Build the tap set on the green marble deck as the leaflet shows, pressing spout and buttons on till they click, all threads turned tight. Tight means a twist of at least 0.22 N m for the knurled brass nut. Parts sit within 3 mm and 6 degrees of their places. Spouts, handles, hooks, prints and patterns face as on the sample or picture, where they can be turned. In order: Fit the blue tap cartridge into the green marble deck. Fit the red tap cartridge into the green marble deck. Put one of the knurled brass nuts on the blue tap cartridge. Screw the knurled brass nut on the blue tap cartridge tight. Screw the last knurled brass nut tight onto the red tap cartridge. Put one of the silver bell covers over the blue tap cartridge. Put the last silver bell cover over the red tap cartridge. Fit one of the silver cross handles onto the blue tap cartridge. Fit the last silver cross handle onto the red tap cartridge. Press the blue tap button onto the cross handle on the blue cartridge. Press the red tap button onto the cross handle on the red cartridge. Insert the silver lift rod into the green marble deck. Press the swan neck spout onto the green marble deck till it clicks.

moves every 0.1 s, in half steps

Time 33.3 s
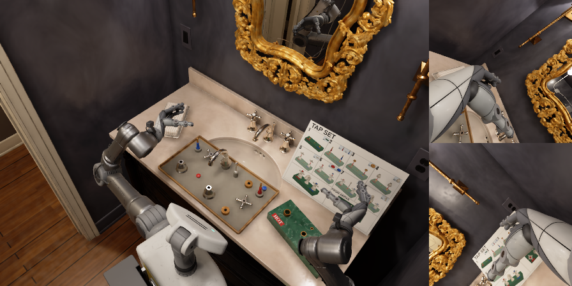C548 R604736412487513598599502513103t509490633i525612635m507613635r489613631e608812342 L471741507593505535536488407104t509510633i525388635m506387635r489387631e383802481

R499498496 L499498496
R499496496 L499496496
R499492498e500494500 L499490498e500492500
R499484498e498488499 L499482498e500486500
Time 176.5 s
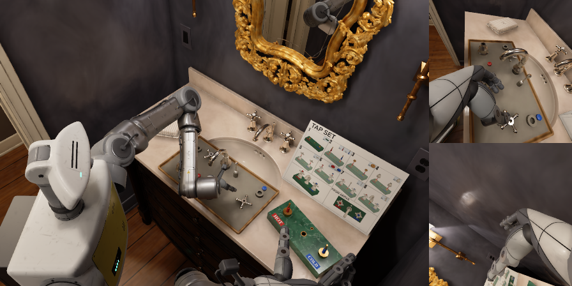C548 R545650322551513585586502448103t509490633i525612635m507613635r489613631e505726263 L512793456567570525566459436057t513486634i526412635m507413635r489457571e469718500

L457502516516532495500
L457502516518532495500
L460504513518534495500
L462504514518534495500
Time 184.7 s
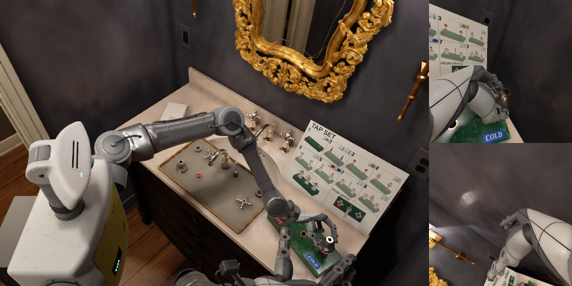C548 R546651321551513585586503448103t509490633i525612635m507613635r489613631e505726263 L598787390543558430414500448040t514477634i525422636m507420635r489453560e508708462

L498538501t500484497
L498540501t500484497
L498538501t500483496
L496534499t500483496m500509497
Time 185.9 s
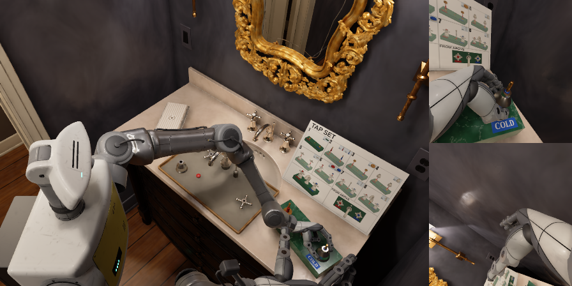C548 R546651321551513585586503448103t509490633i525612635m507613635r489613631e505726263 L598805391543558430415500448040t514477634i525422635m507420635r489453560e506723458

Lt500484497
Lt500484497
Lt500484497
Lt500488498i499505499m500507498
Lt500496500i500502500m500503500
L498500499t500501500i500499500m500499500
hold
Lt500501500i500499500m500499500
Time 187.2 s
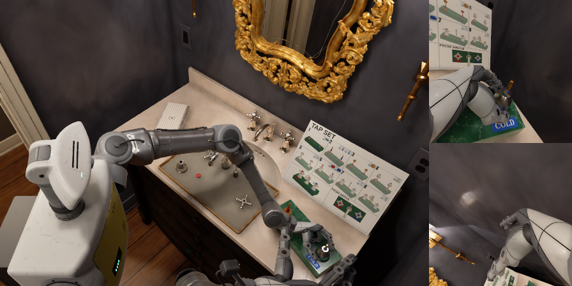C548 R546651321551513585586503448103t509490633i525612635m507613635r489613631e505726263 L598806390543558430415500448055t513484634i525414635m508412636r489454563e506724458

Li500498500m499500500r500502507
Lr500501505
hold
hold
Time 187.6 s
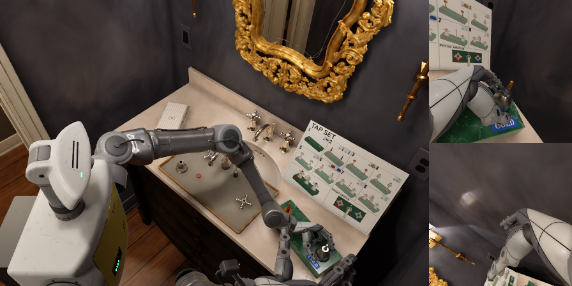C548 R546651321551513585586503448103t509490633i525612635m507613635r489613631e505726263 L598806390543558430415500448058t513486634i525413635m507412636r489457570e506724458

L495476503
L494454505
L494436506
L489430507
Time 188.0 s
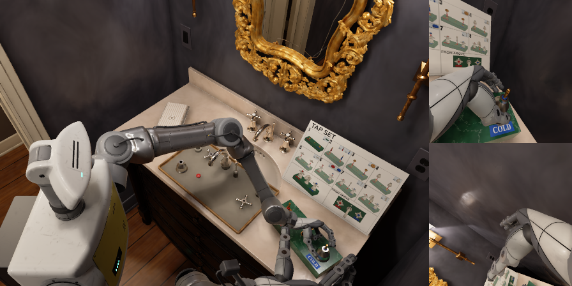C548 R546651321551513585586503448103t509490633i525612635m507613635r489613631e505726263 L598798391543558430415500448058t513486634i525413635m507412636r489457571e507716461

L478436516500498500500
L460450528500494500500
L434468545500488500500
L415482558500486500500
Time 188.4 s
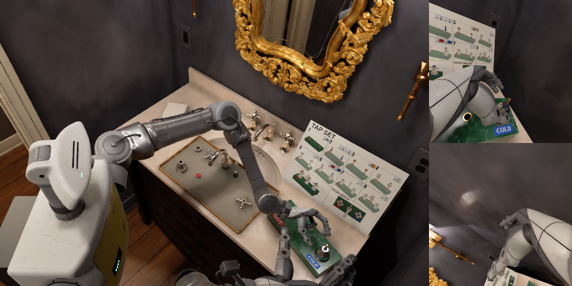C548 R546651321551513585586503448103t509490633i525612635m507613635r489613631e505726263 L592788396545558432417500445058t513486634i525413635m507412636r489457571e504704469

L407490564500484500500
L405494563500484500500
L406492561498484499500
L406492561498482499500
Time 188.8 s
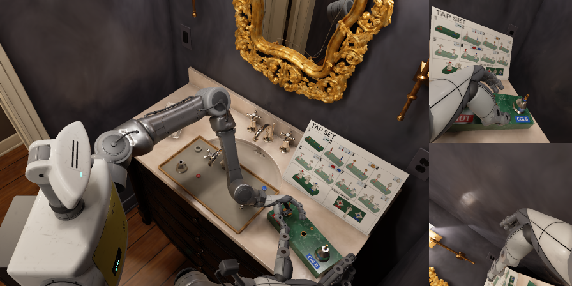C548 R545650322551513585586502448103t509490633i525612635m507613635r489613631e505726263 L570785412554558439425500434058t513486634i525413635m507412636r489457571e495700482

L405492563500482500500
L406492561501484498500
L406492561501484498500
L405494563500484500500
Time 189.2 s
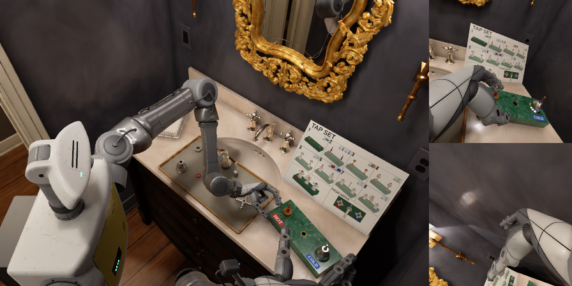C548 R546651322551513585586503448103t509490633i525612635m507613635r489613631e505726263 L553784424561558446433501426058t513486634i525413635m507412636r489457571e484699493

L407494564498482499500
L408492562498482499500
L406492561500484500500
L406492561500484500500
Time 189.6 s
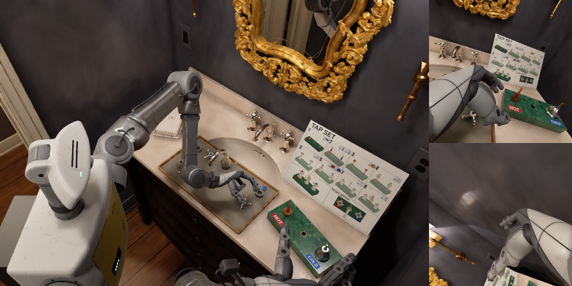C548 R546651322551513585586503448103t509490633i525612635m507613635r489613631e505726263 L531782440568558455445500417058t513486634i525413635m507412636r489457571e470698502

L406492561501482498500e426504536
L406494561501482498500
Re499502502 L405494563500482500500e419494532
L408492562500482500500e418488529
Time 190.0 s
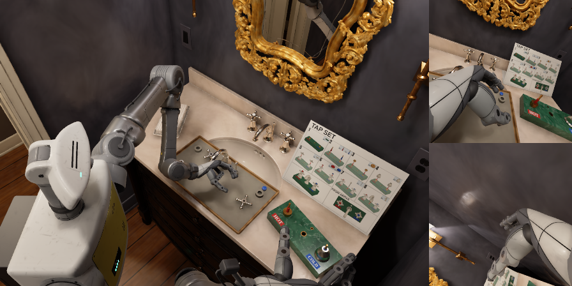C548 R546650322551514585586503448103t509490633i525612635m507613635r489613631e505726263 L511780454574558465456501410058t513486634i525413635m507412636r489457571e453697509

L408494562500484500500
L406500561500484500500e428484516
L409506560501482498500e437488514
L409512560500482500500e443494508
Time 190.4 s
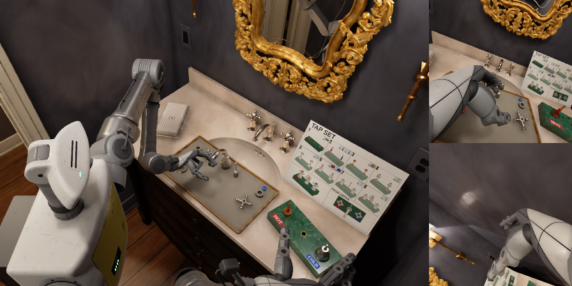C548 R546650322551513585586502448103t509490633i525612635m507613635r489613631e505727263 L494780466577558473467501406058t513486634i525413635m507412636r489457571e437694513

L411522559500482500500e456502506
L411530559500482500500e463512503
L416540556500482500500e470524503
L417544554500482500500e482528503
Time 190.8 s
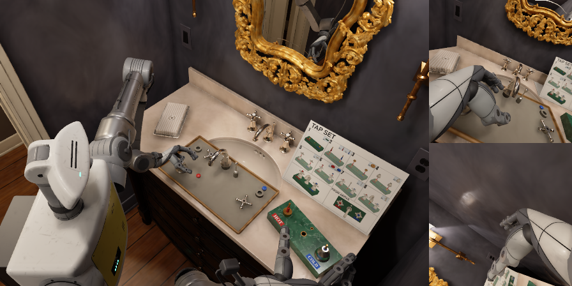C548 R546650322551513585586502448103t509490633i525612635m507613635r489613631e505726263 L473786481580558485481501402058t513486634i525413635m507412636r489457571e428695515

Re500504500 L419550553500482500500e483538501
L421554553500482500500e477540501
L420556551500482500500
L423552548502482501500
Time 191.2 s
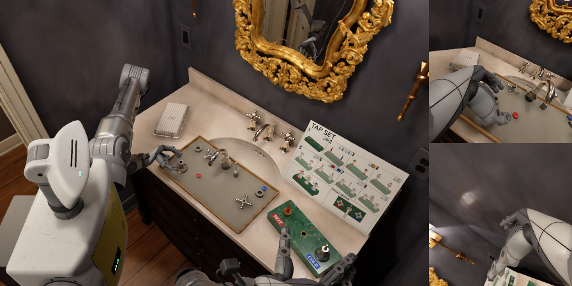C548 R546650322551513585586503448103t509490633i525612635m507613635r489613631e505726263 L458796492582557494492500400058t513486634i525413635m507412636r489457571e423704515

L440542540501484502500
L458530529499488502500
L478516512
hold
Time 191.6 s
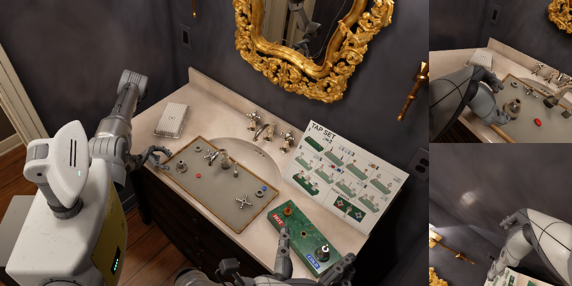C548 R546650322551513585586502448103t509490633i525612635m507613635r489613631e505727263 L446805500582557501502500400058t513486634i525413635m507412636r489457571e421710514

hold
hold
hold
hold
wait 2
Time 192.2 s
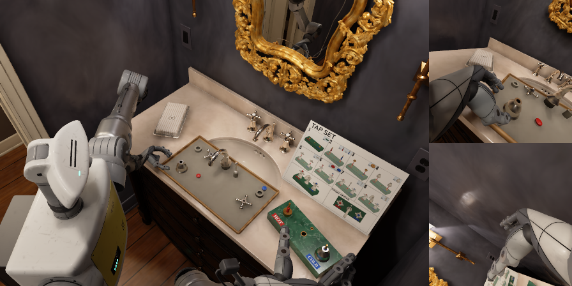C548 R546650322551513585586502448103t509490633i525612635m507613635r489613631e505727263 L446805500582558502502500400058t513486634i525413635m507412636r489457571e421710514

hold
L515506498
L534516500
L542522498
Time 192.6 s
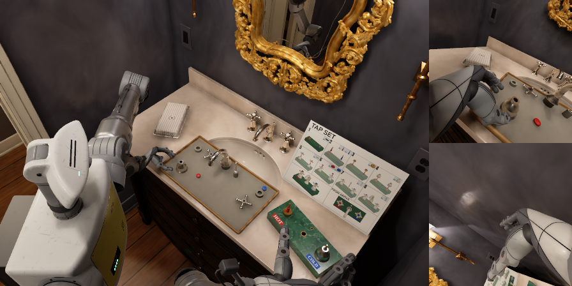C548 R545650322551513585586503448103t509490633i525612635m507613635r489613631e505727263 L451808500582558502502500400058t513486634i525413635m507412636r489457571e422711514

L545524497
L536524498
L525520499
L517518499
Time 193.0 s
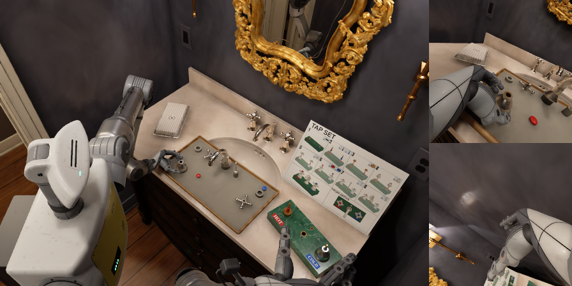C548 R546651322551514585586503448103t509490633i525612635m507613635r489613631e505727263 L459813501582557502502500400058t513486634i525413635m507412636r489457571e425714513

L513516498
L509510499
hold
L499498498
Lt500498500i500502500m500502500
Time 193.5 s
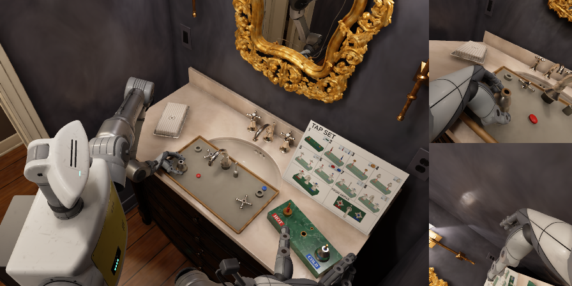C548 R546651322551513585586503448103t509490633i525612635m507613635r489613631e505727263 L461815501582558502502500400058t513486634i525413635m507412636r489457571e426717513

Lt501495500i500505500m500506500
Lt501491500i500509500m500509500
Lt502489500i500510500m500510500
Lt500498500i500501500m500501500
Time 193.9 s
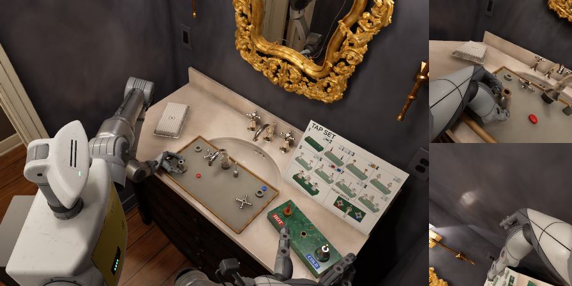C548 R546651322551513585586503448103t509490633i525612635m507613635r489613631e505727263 L460815500582558502502500400043t514479634i526422635m507420636r489457571e426717513

Lt500494499i500501500m500503499r500500499
Lt501487497i499504499m500506497r500500497
Lt501484497i499507499m500508497
Lt501486497m500509497r500500497
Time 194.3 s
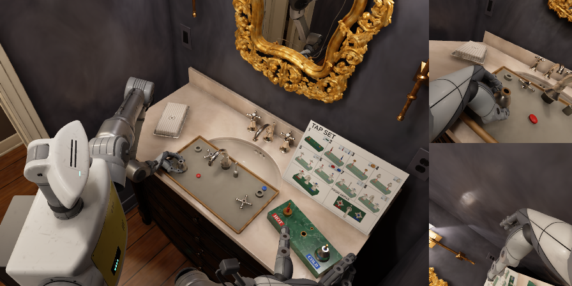C548 R546651322551513585586503448103t509490633i525612635m507613635r489613631e505727263 L460815500582558502502500400041t514477634i525422635m507419635r489457569e426717513

Lt501485497i500508498m500511497r500500497
Lt501484497r500500497
Lt501484497r500500497
Lt501484497i499506499r500499497
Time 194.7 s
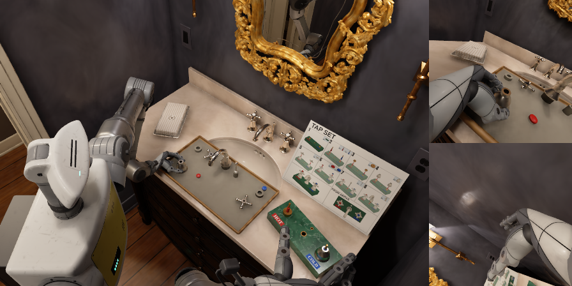C548 R546651322551513585586503448103t509490633i525612635m507613635r489613631e505727263 L460815501582558502502500400040t514477634i526423635m507419635r489457565e426717513

L499494498t501484497r500499497
L501478498t501484497r500499497
L507460498t501484497r500499498
L525438499t501484497
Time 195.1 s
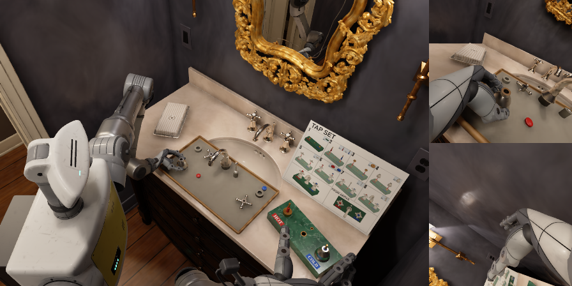C548 R546650322551513585586502448103t509490633i525612635m507613635r489613631e505727263 L461811501582558502502500400040t514477634i525423635m507419635r489455561e426713514

L544422501t501484497r500498499
L554414502t501484497
L558410501501500498500t500484497
L556410500t500484497
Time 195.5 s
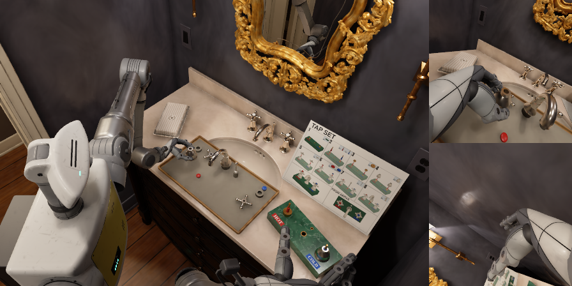C548 R546651322551513585585503448103t509490633i525612635m507613635r489613631e505727263 L474791501582558502503500400040t514477634i525423635m507419635r489453560e426695515

L557412499t500484497
L563416492t500484497
L570422484t500484497
L578436471t500484497
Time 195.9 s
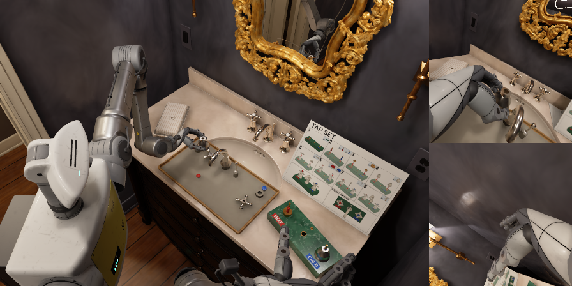C548 R545650322551513585586502448103t509490633i525612635m507613635r489613631e505727263 L489774499582558502503500400040t514477634i525423635m507419635r489453560e424680513

L581452460t500484497
L585470448t500484497
L583484440t500484497
L581500435t500484497e574568497
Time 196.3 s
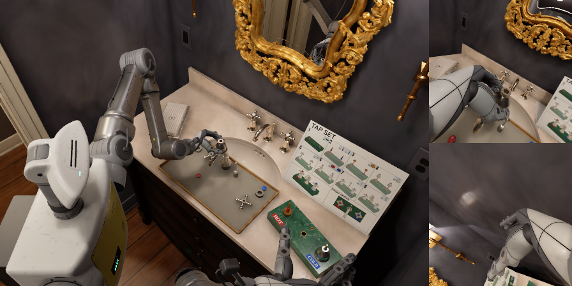C548 R546651322551514585586503448103t509490633i525612635m507613635r489613631e505727263 L507769488582558502503500400040t514477634i525423635m507419635r489453560e430685513

L577510432t500484497
L579512428t500484497
L577514427t500484497
L574514429t500484497
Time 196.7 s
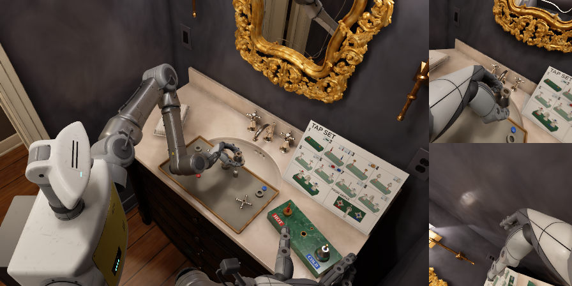C548 R546651322551514585585503448103t509490633i525612635m507613635r489613631e505726263 L525773473582558502502500400040t514477634i525423635m507419635r489453560e449700511

L574514429t500484497
L574514429t500484496
L576514429t500484496
L575514431t500484497
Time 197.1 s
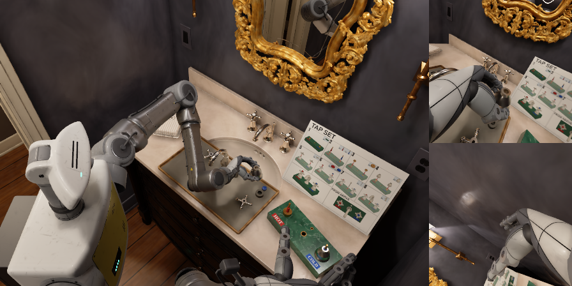C548 R546651322551514585585503448103t509490633i525612635m507613635r489613631e505726263 L542777459582557502503500400040t514477634i525422635m507419635r489453560e467713502

L576514429t500484497e588528439
L574514429t500484497e597504429
L574514429t500484497e597492423
L574514430t500484497e589488421
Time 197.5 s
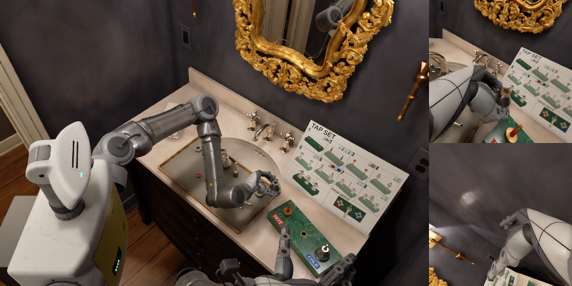C548 R546651322551514585585503448103t509490633i525612635m507613635r489613631e505726263 L559781444582557502503500400040t514477634i525422635m507419635r489453560e486716488

L570512436t500484497e573496424
L556508448t500484497e554494439
L536504463t500484497e543490448
L516500482t500484497e523490472
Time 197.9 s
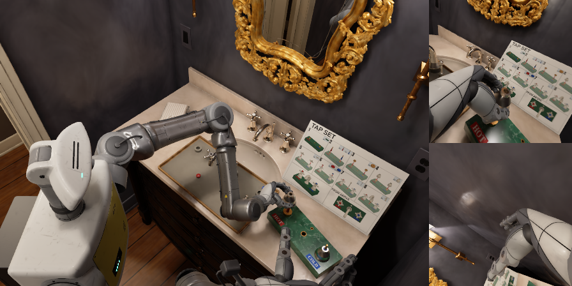C548 R546651321551513585585503448103t509490633i525612635m507613635r489613631e505726263 L571783433582557502503501400040t514477634i525422635m507419635r489453560e499714474

Lt500484497
L496498501t500484497
Lt500484497
L498498499t500484496
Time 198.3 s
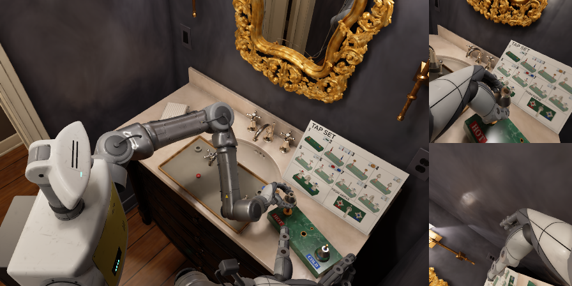C548 R545650322551513585586502448103t509490633i525612635m507613635r489613631e505726263 L571783433582557502502500400040t514477634i525422635m507419635r489453560e500714473

L500502500t500484496
L501504498t500484497i500506499
L498506499t500484497
L496508499t500484497
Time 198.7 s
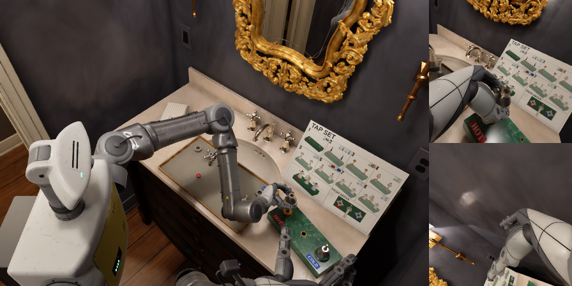C548 R546651321551513585586503448103t509490633i525612635m507613635r489613631e505726263 L571785433582557502502500400040t514477634i526423635m507419635r489453560e500714473

L496518501t500484497
L498528501t500484497
L498536499t500484497
L499538498t500484497
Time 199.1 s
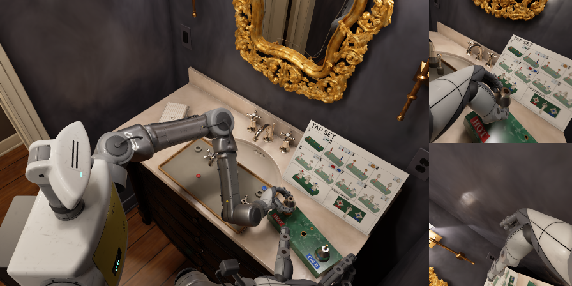C548 R546651322551513585586503448103t509490633i525612635m507613635r489613631e505726263 L571792433582557502502500400040t514477634i526423635m507419635r489453560e500718471

L496538499t500484497
L496538499t500484497
L496534499t500484497
L496530501t500484497
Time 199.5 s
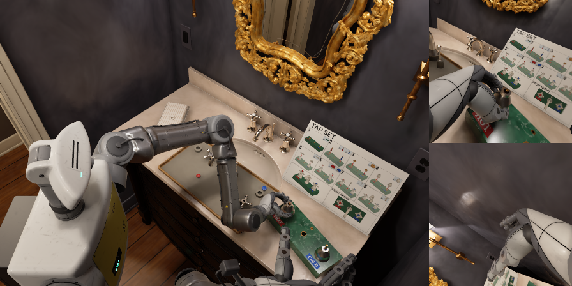C548 R546651321551513585586503448103t509490633i525612635m507613635r489613631e505726263 L571799433582557502503500400040t514477634i526423635m507419635r489453560e500724469

L498524499t500484497
L498520499t500484497
L496514501t500484497
L496510501t500484497
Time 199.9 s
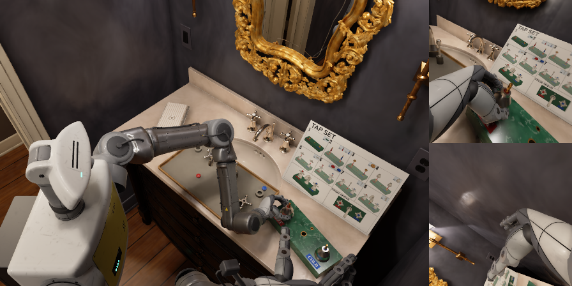C548 R546651321551513585586503448103t509490633i525612635m507613635r489613631e505726263 L571804433582557502502500400040t514477634i526423635m507419635r489453560e500727467

L498508499t500484497
L498506499t500484496
L496502499t500484496
Lt500484497
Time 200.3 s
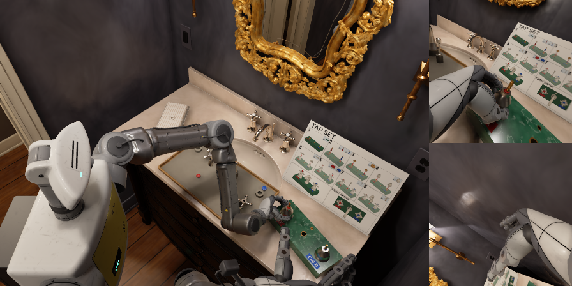C548 R546651321551513585586503448103t509490633i525612635m507613635r489613631e505726263 L571806433582557502502500400040t514477634i526422635m507419635r489453560e499728467

Lt500484497
Lt500484497
Lt500488498i499505499m499508498
Lt500496500i500502500m500503500
Lt500501500i500499500m500499500
hold
Lt500501500i500499500m500499500
Li500499500m500499500
Lt500502500i500497500m500496500
Lt499507500i500492500m500492500r500501503
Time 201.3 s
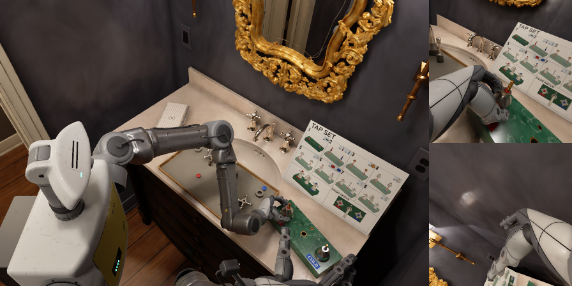C548 R546651321551513585586503448103t509490633i525612635m507613635r489613631e505726263 L571806433582557502502500400047t514480634i526419635m508416635r489453561e499728467

Lt499507500m499493500r500501506
Lt499505500i499495500m499497500
Lm499501500r500501506
Lr500502505
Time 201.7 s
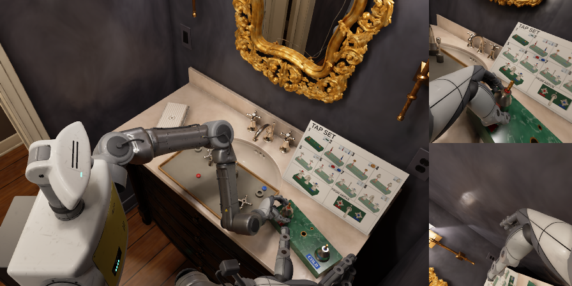C548 R546651321551513585586503448103t509490633i525612635m507613635r489613631e505726263 L571806433582557502502500400058t513486634i526413635m507412635r489455568e499728467

L498494499m500501500r500502504
L496482501
L494466500r500500501
L494450500
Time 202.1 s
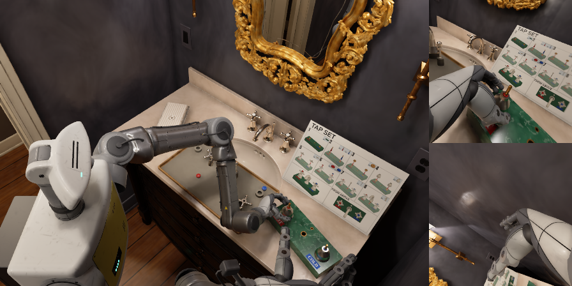C548 R546651321551513585586503448103t509490633i525612635m507613635r489613631e505726263 L571802433582557502502500400058t513487634i525413635m507412635r489457571e499726468

L492440500
L492436498
L492436500
L492432500
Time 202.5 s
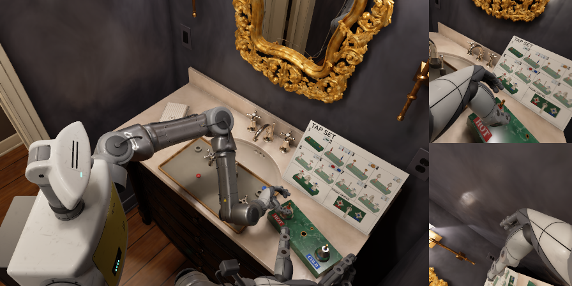C548 R546651322551513585586503448103t509490633i525612635m507613635r489613631e505726263 L569789433582558502502500400058t513487634i525413635m507412635r489456571e499718472

L489428501
L492436500e506448508
L494454500e511450499
L496474499e507470498
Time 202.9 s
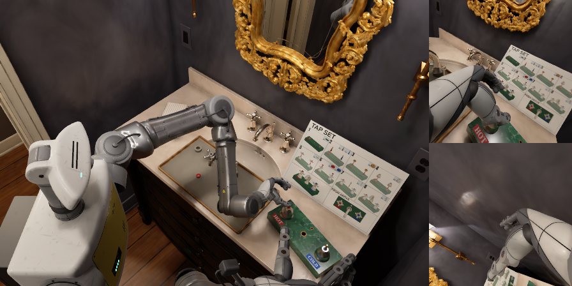C548 R546651322551513585586503448103t509490633i525612635m507613635r489613631e505726263 L568776433582557502502500400058t513487634i525413635m507412635r489456571e500707475

Le503494497
L498498499500500500500
hold
Li500499500
Lt499502501i499496501m500505498
